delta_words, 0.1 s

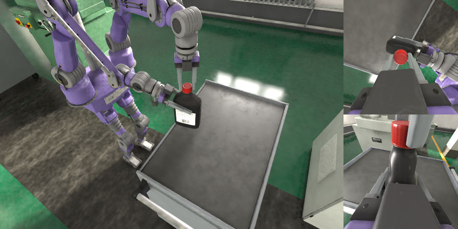R 43 559 539, 88 35 -33, -35 0 -94, 57. L 26 457 544, 0 100 0, -100 0 1, 39. Camera 1542, -5 75 66, 100 7 0

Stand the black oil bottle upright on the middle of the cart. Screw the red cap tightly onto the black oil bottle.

R left 1 up 2 away 1 tipaway 0 close 10 L left 1 down 1 cw 24 close 10
